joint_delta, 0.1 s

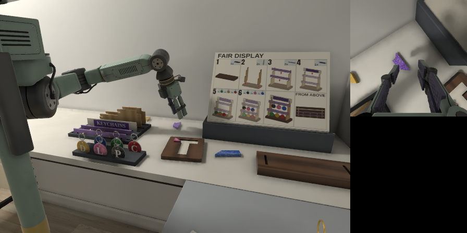R joints -35 88 77 115 106 90 -49, 728 -192 885, 37 -14 -92, -46 -89 -4, 45. Torso joints 619. Base. Camera -95 -554 1148, 87 40 -30, 41 -91 -1

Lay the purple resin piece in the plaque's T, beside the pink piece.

R551495499348437557371500 B500500500
